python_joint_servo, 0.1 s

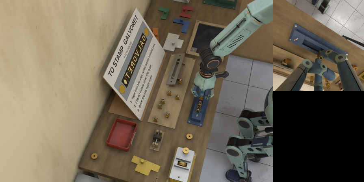R joints -34 14 121 -9 37 -59, 309 222 69, 0 0 -100, -19 98 0, 21, tips 0 28 102, 13 6 147, -12 6 147. Torso joints 220. Base. Camera 90 1174 1422, 29 -50 -81, -88 -48 -2
arm.servo_j([-0.599, 0.241, 2.120, -0.165, 0.650, -1.033])
arm.gripper.move(0.021)
arm.move_thumb(0.000, 0.028, 0.102)
arm.move_index(0.013, 0.006, 0.147)
arm.move_middle(-0.012, 0.006, 0.147)
torso.move(0.220)
base.move(0.000, 0.000, 0.000)

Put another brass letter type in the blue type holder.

arm.servo_j([-0.600, 0.250, 2.117, -0.167, 0.645, -1.031])
arm.gripper.move(0.007)
arm.move_index(0.005, 0.006, 0.144)
arm.move_middle(-0.003, 0.005, 0.143)
